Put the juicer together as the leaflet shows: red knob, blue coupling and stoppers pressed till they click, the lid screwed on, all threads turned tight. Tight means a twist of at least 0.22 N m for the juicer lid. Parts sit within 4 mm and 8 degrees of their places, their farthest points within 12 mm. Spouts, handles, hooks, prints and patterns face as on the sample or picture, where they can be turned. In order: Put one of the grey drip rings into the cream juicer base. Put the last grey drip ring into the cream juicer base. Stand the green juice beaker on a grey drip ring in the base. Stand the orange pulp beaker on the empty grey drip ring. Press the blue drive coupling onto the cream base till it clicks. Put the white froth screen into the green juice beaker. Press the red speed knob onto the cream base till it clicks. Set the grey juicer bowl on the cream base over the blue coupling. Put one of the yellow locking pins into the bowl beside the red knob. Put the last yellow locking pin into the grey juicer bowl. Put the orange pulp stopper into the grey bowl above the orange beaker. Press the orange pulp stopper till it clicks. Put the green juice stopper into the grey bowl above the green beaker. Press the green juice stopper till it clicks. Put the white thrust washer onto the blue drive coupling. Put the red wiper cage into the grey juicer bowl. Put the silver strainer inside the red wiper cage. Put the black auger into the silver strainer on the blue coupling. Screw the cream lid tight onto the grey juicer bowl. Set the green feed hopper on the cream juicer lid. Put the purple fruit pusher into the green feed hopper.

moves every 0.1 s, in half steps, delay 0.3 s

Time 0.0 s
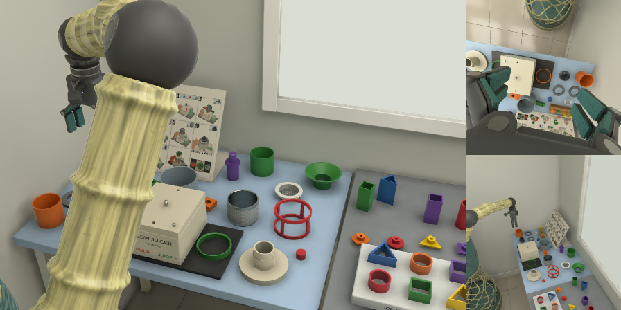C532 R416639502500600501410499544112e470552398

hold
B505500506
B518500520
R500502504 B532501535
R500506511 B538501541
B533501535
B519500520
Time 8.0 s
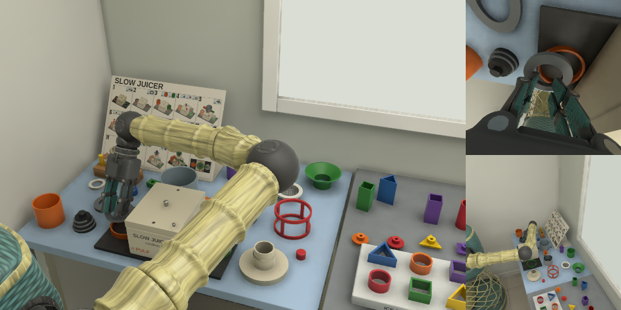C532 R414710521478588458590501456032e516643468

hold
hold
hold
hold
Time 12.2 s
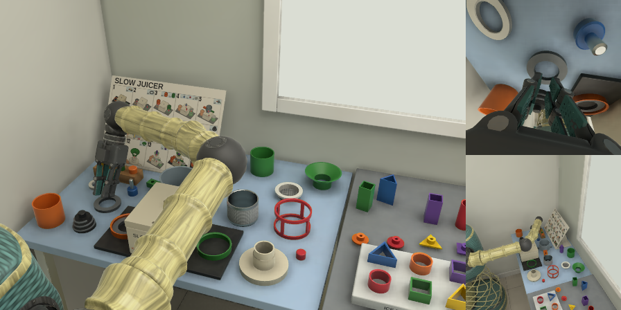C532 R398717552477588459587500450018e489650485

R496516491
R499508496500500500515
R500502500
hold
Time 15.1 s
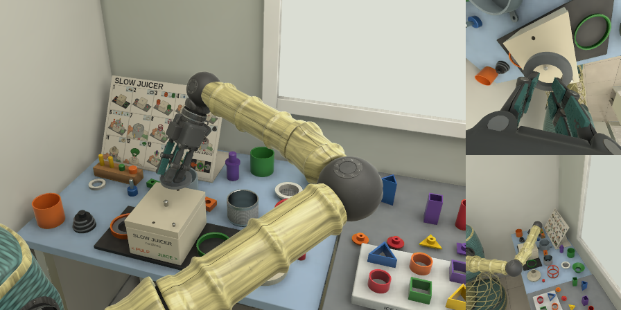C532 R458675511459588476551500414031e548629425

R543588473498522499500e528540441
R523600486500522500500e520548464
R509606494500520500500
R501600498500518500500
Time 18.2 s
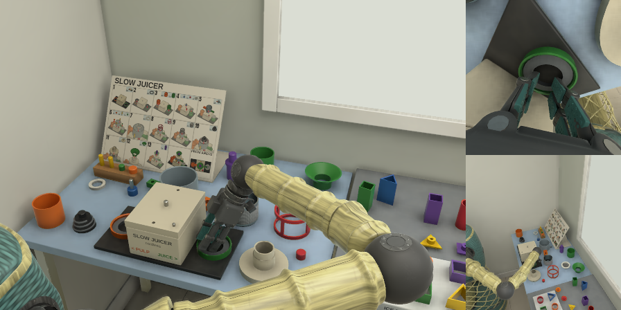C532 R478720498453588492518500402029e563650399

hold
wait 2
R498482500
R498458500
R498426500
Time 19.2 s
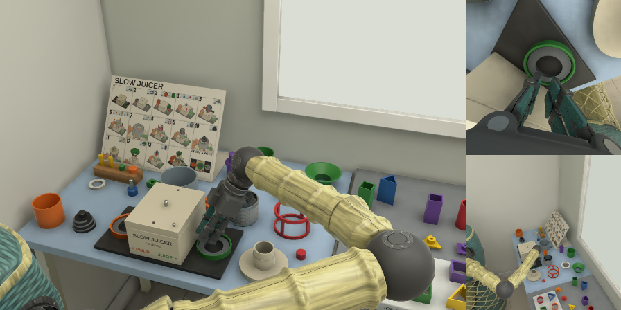C532 R478711498453588492517501402018e563646398

R536482594501514487509e476476560
R541502605500516485500e473488571
R543510605500516484508
R543512603502516483500
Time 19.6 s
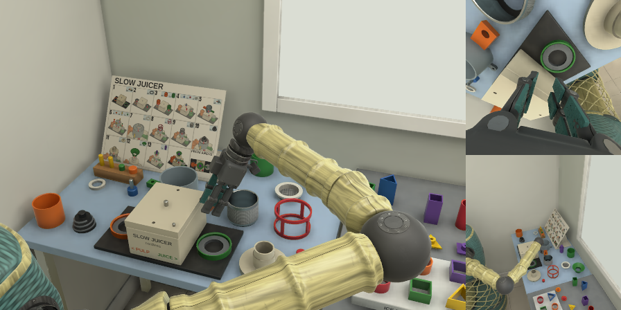C532 R481694505456590494514500401031e560638403

R541512603502516483508e464488571
R541514605502516483500e461494574
R543518605500516484508e455492575
R543518605500516484500e450494579
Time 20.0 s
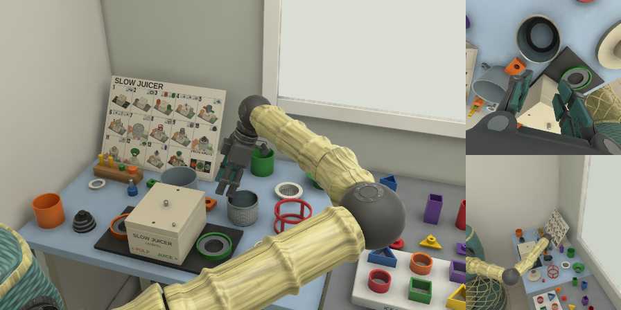C532 R491695530467594499502499400049e553635418

R541516605500516484508e446498580
R541518603500516484500e442504581
R543518603500516484508e434506583
R543518603500516484500e427512587
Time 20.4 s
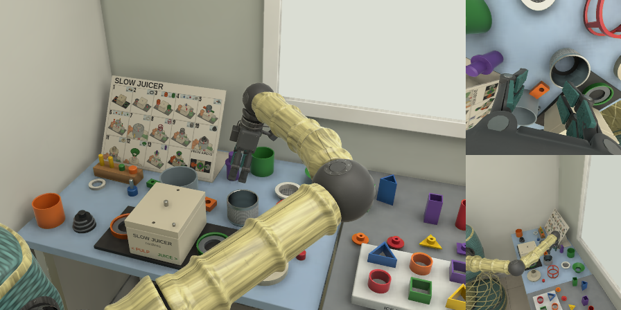C532 R501697552477597501490499401067e544634435

R541516603499516482508e416518592
R540516599498516484500e406528594
R538516591498514484500e398536592
R531514575498510486503
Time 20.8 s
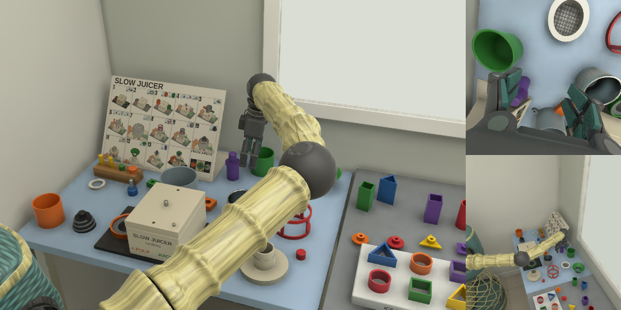C532 R510700574487599501479499402085e529635454

R522512554499508490500
R512506532500506494500
hold
R502502501501500496500
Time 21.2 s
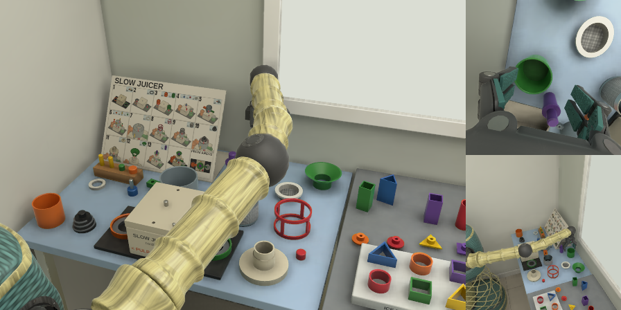C532 R518703593497600499469498405096e508642474

hold
hold
hold
R500508500
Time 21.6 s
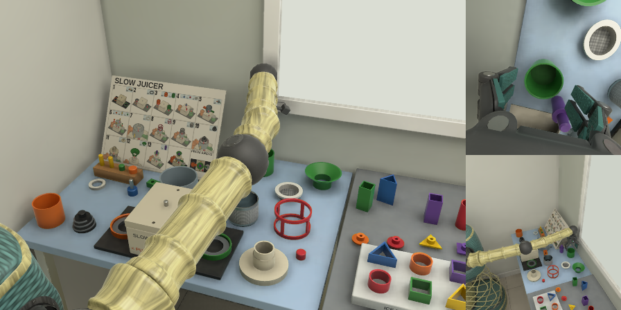C532 R519704597499600499466499406096e501645479

R502520500
R502536500
R500546498
R500540498
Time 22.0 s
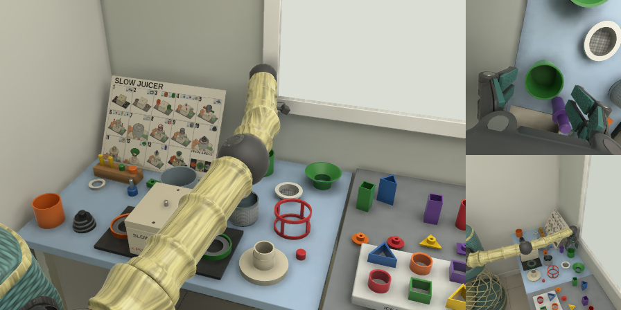C532 R519705597500600500467500406096e501646479

R500526500
R500512500
hold
hold
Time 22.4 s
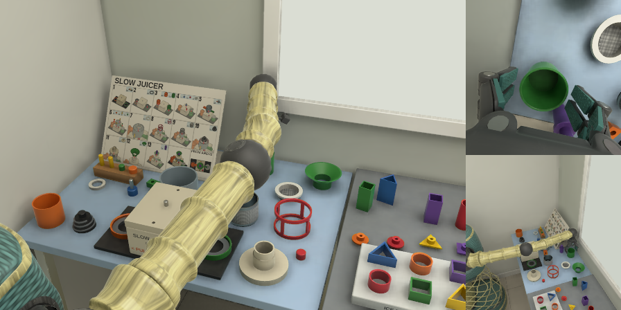C532 R520713597500600499467499406096e502649478

R498498500500500500478
hold
hold
hold
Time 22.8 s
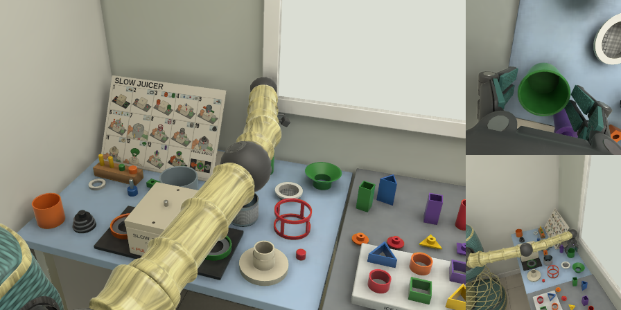C532 R520715597500600500467500406096e502650478

hold
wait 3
R500484498
R498464490
R488442468500502500500e551452458
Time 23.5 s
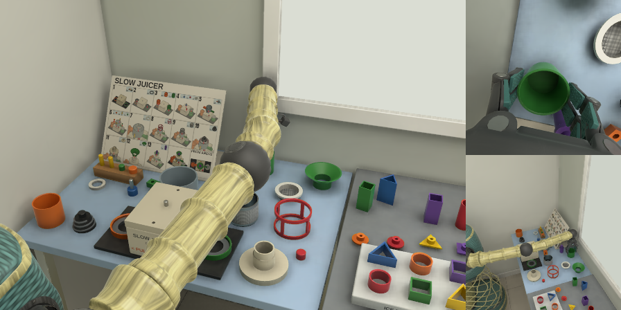C532 R520715597500600499467499406078e502650479

R477428444500504500500
R476422430500504502500
R473424426500504502500
R468432424499504502500e560442429
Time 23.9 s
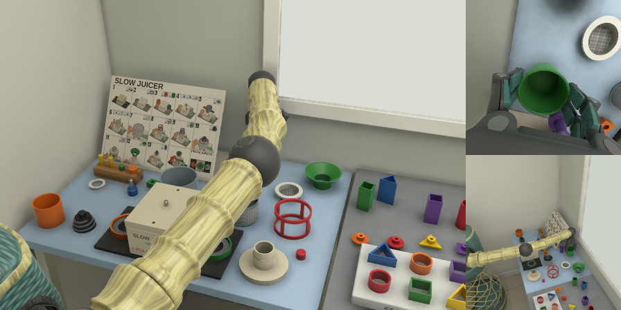C532 R519708594501600500466500406078e507644475

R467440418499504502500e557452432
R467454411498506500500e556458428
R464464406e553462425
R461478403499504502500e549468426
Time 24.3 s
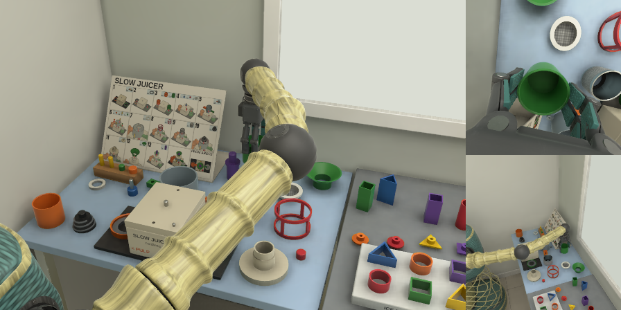C532 R512691577500600501463501407078e522629459

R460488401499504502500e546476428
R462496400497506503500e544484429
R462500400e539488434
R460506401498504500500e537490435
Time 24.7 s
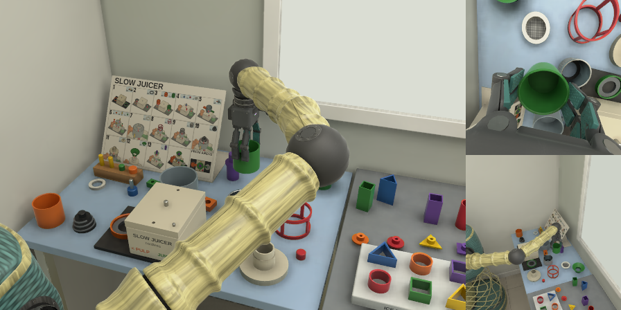C532 R504685556501600501460501409078e534620442

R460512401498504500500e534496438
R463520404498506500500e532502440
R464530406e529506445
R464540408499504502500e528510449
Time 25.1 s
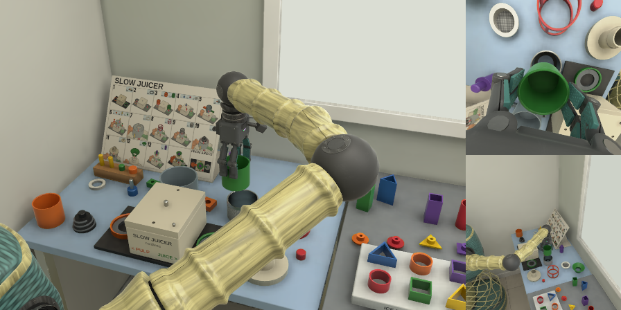C532 R496686535501600501457501410078e543617427

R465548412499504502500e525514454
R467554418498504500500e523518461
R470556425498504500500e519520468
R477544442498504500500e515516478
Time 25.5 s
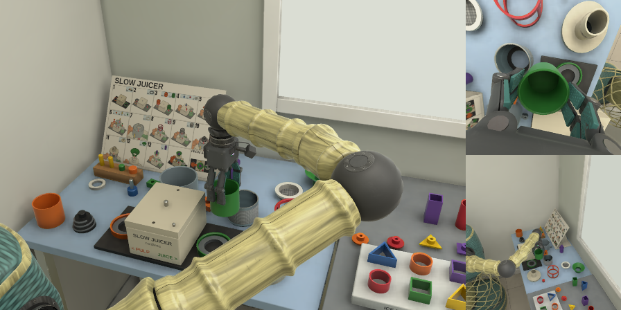C532 R488693515500600501454501411078e550618415

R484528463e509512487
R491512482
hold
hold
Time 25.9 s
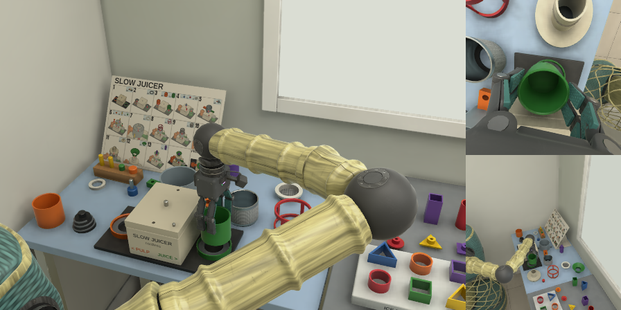C532 R483704501500600501451501413078e554622407

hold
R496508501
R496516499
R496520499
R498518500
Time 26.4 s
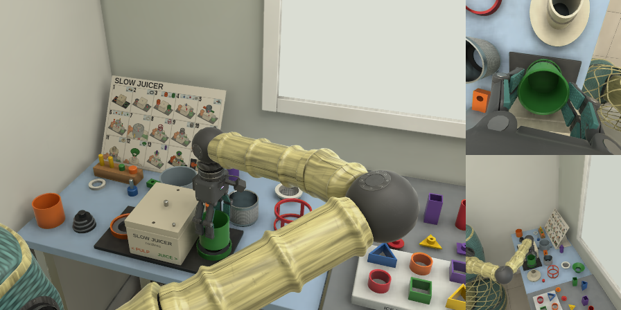C532 R482705499500600500451500413078e554622407

R500510500
hold
hold
hold
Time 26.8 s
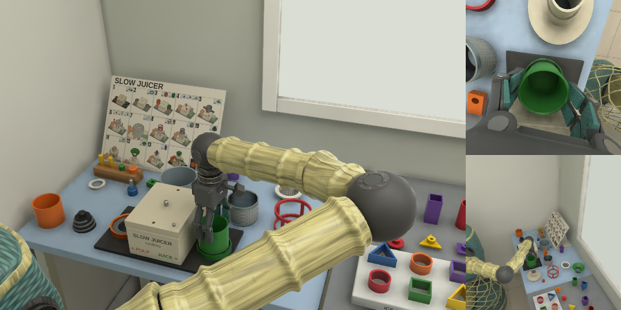C532 R481709499500600500451500413078e554623408

R498500500500500500512
hold
hold
hold
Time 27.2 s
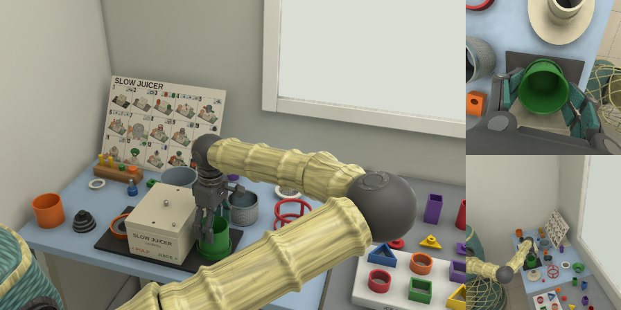C532 R482709499500600500451500413078e554623408

hold
hold
R500482500
R498462500
R496432501e497480488
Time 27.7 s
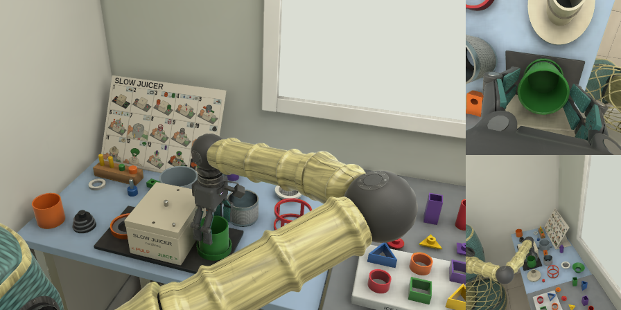C532 R482709499500600500451500413090e554623408

R488414503e492472492
R462416512e479460516
R433434519e466456544
R412456527e456458563
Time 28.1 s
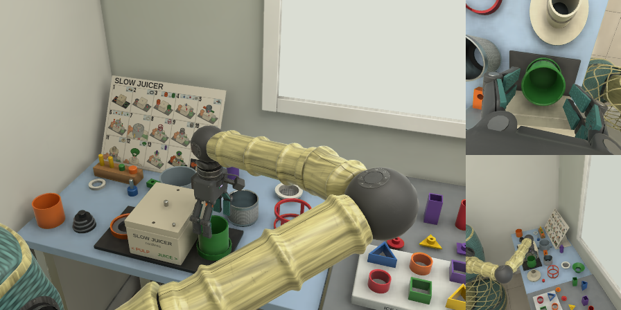C532 R481701499500600500451500413090e554621406

R402476529e450464573
R399488532e446468578
R398496530e442472579
R398502530e439478577
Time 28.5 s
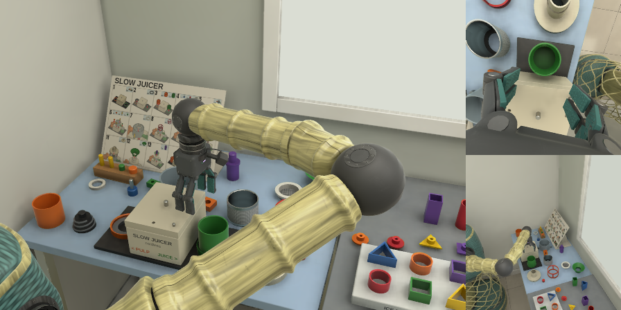C532 R469687503500600500451500413090e547612414

R398504530e437482576
R398508530e434486575
R398510530e432488573
R400516530e430492572
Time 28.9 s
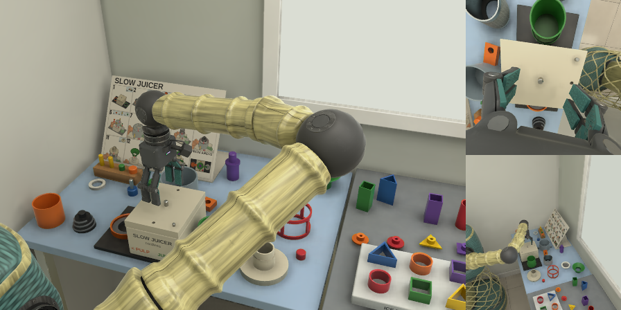C532 R447685510500600500451500413090e535605431

R402520529500502502506e429498570
R402522529e427502568
R400524530e424506567
R400524530e421508563
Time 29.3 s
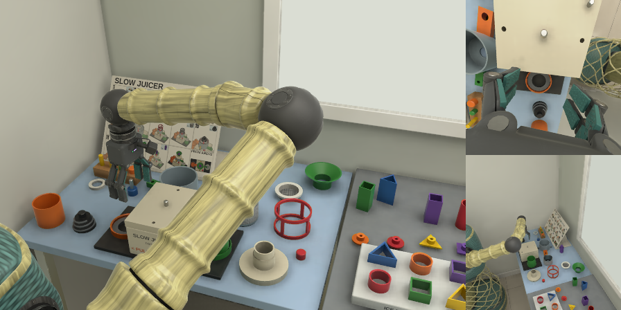C532 R425687516500600500451500413090e519602447

R402526529502500500500e418510560
R404524529e417510556
R402526529e416514552
R402526529e415516548
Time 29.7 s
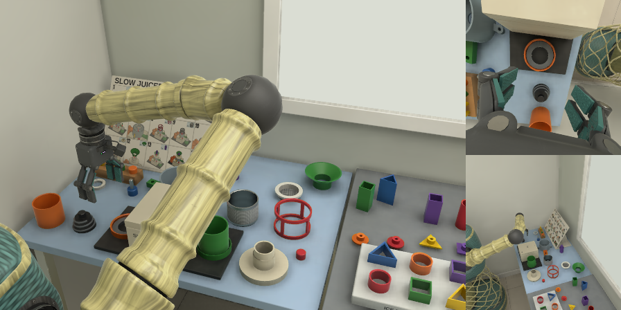C532 R404693523500600499450499413096e502603462

R402524529e415520547
R404522529e416520542
R410524527e419522537
R429518522e437520527
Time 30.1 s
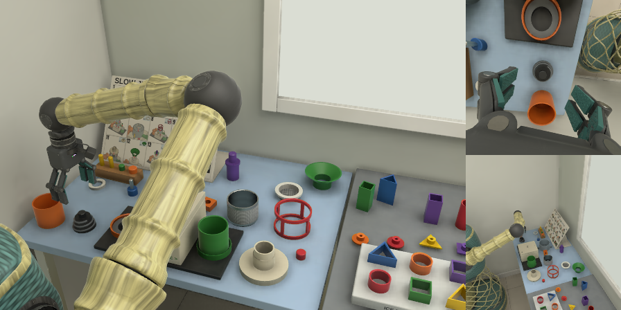C532 R383698529501600499450500413096e483606474

R454512516e458512515
R481504507
hold
R500500500
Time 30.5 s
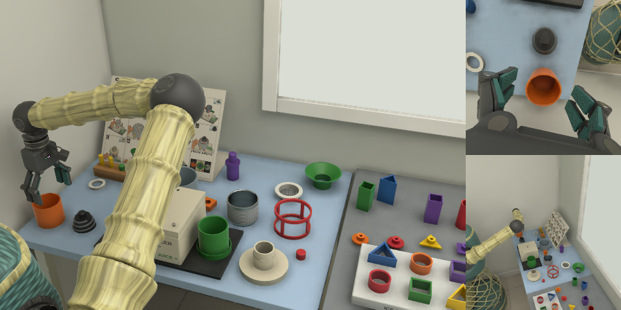C532 R364703534501600499450500413096e466611482

hold
R500500500
hold
R502498500
